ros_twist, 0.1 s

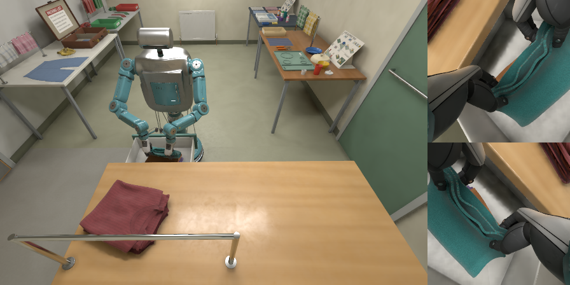R 498 -85 748, -39 0 -92, 92 0 -39, 7, tips 16 35 125, 21 56 124, 4 56 124. L 520 71 747, -38 11 -92, -88 25 40, 6, tips 17 -36 124, 22 -57 124, 5 -57 124. Base. Camera 1414 387 1793, -70 -2 -72, -2 100 -1

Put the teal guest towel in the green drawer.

right_twist: {linear: {x: 0.031, y: -0.002, z: -0.059}, angular: {x: 0.00, y: 0.16, z: 0.01}}
right_gripper: {position: 0.000}
right_thumb: {thumb_x: 0.000, thumb_y: 0.000, thumb_z: 0.000}
right_index: {index_x: 0.000, index_y: 0.000, index_z: 0.000}
right_middle: {middle_x: 0.000, middle_y: 0.000, middle_z: 0.000}
left_twist: {linear: {x: 0.034, y: -0.006, z: -0.059}, angular: {x: 0.04, y: 0.13, z: -0.01}}
left_gripper: {position: 0.000}
left_thumb: {thumb_x: 0.000, thumb_y: 0.000, thumb_z: 0.000}
left_index: {index_x: 0.000, index_y: 0.000, index_z: 0.000}
left_middle: {middle_x: 0.000, middle_y: 0.000, middle_z: 0.000}
cmd_vel: {linear: {x: 0.000, y: 0.000}, angular: {z: 0.00}}
